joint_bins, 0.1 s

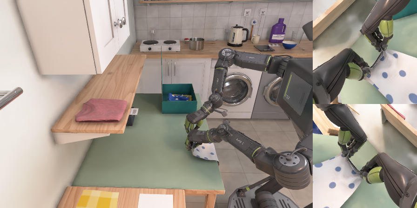R joints 95 30 -126 104 11 -36 100, 543 -48 905, 26 15 -95, 83 46 30, 0, tips 15 40 124, 21 51 126, 4 48 126, -12 47 122, -27 49 109. L joints 70 36 -93 102 24 -43 63, 548 43 898, 24 -14 -96, -83 48 -28, 0, tips 16 -36 125, 22 -49 125, 5 -45 125, -13 -47 122, -28 -49 109. Torso joints 455. Base. Camera 667 852 1625, 6 -86 -51, -100 -5 -3

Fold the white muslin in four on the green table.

133 125 125 122 135 134 126 0 128 128 128 128 128 128 128 128 128 128 128 128 128 128 128 133 125 126 122 139 130 123 0 128 128 128 128 128 128 128 128 128 128 128 128 128 128 128 127 128 128 128
